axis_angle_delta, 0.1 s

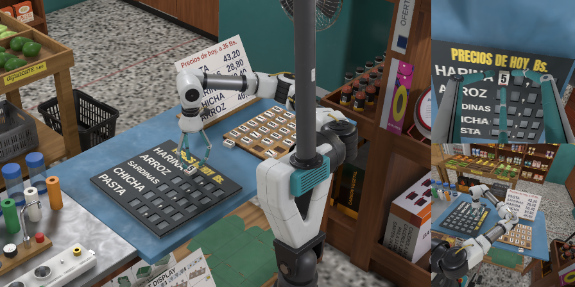R 550 -49 54, 0 0 -100, -93 38 0, 46, tips 0 -30 200, 26 14 200, -25 15 200. Base. Camera -830 1106 1383, 60 -56 -57, -67 -74 1

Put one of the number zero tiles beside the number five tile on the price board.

position: 1.1 -5.3 0.5; rotation: 0.00 0.00 1.00 16.6; gripper: 4.2; thumb: 0.0 0.2 -0.1; index: -0.2 -0.1 -0.1; middle: 0.1 0.0 0.0
base: 0.0 0.0 0.0
